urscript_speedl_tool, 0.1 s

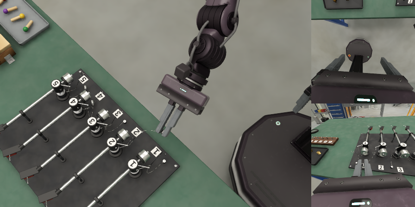R 2 721 279, -49 50 -72, -83 0 56, 7. L 310 593 228, 0 100 0, -61 0 79, 110. Camera 796, -2 90 43, 100 2 0

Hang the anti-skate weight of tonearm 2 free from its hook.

speedl(in_tool([-0.063, 0.073, 0.059, 0.00, 0.00, 0.00]), a=5) # right
rq_move(240) # right
speedl(in_tool([0.000, 0.000, 0.000, 0.00, 0.00, 0.00]), a=5) # left
rq_move(0) # left
